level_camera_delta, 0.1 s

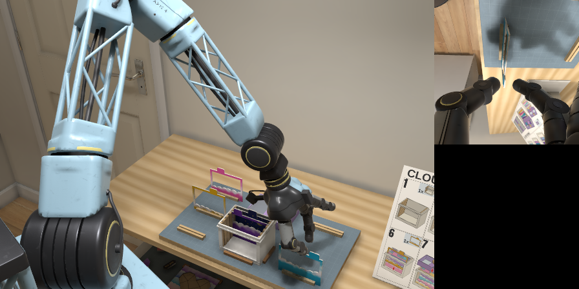R 175 817 866, 36 93 -9, 49 -10 87, 19, tips 0 -22 176, 30 119 162, 0 20 178, -30 119 162. Base. Camera 1767, -2 53 85, 100 4 0

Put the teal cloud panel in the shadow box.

R511512493500500500490t500505500i500505496m500494500r500505496 B500500500
